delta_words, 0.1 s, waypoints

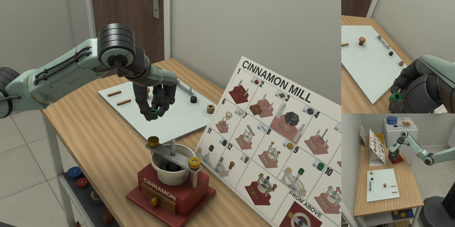R -47 521 797, 0 100 1, 61 -1 79, 13, tips 19 41 148, 31 73 150, 8 72 149, -13 52 68. Base. Camera 668, 0 55 83, 100 0 0

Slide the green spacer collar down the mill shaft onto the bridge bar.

R right 7 up 12 near 25 tipnear 1 ccw 3 close 12t501511497i499494498m500496498r500500500 B500500500
